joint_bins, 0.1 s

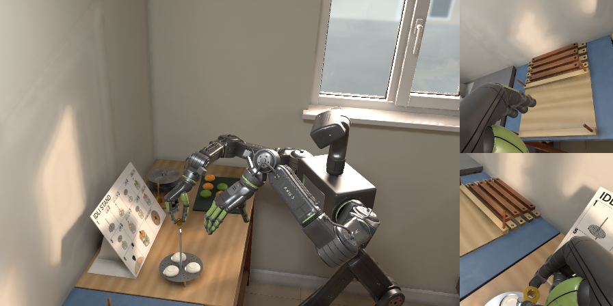R joints 93 43 -80 96 76 -62 64, 577 -107 238, -1 43 -90, 100 1 0, 6, tips 15 31 124, 16 61 126, 7 44 67, -10 42 59, -22 40 54. L joints 115 41 -69 91 81 -103 47, 502 203 423, 0 0 -100, -100 0 0, 96, tips 15 12 123, 21 -106 124, 4 -106 125, -13 -107 122, -28 -104 102. Torso joints 393. Base. Camera 869 1217 1194, -30 -84 -45, -94 33 3

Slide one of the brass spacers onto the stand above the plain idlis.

127 127 128 128 126 129 130 0 128 128 128 128 128 128 128 128 128 128 128 128 128 128 128 128 128 128 128 128 128 128 255 128 128 128 128 128 128 128 128 128 128 128 128 128 128 128 128 128 128 128
